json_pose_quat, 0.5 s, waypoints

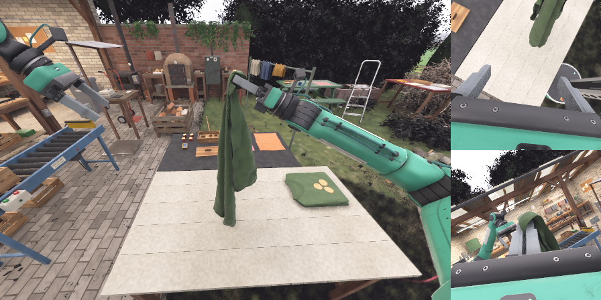R 605 -57 766, 34 86 38, 92 -22 -32, 3. L 574 341 703, 20 -54 -82, -94 -35 1, 110. Base. Head -2 36. Camera 144 -3 860, 81 -3 -59, -4 -100 0
{"right": {"position": [0.605, -0.057, 0.766], "rotation": [0.581, -0.506, -0.228, -0.596], "gripper": 0.003}, "left": {"position": [0.574, 0.341, 0.703], "rotation": [0.172, 0.785, -0.543, 0.244], "gripper": 0.110}, "base": [0.000, 0.000, 0.000], "head": [-0.041, 0.629]}

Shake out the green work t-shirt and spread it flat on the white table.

{"right": {"position": [0.605, -0.057, 0.767], "gripper": 0.000}, "left": {"position": [0.573, 0.341, 0.703]}}
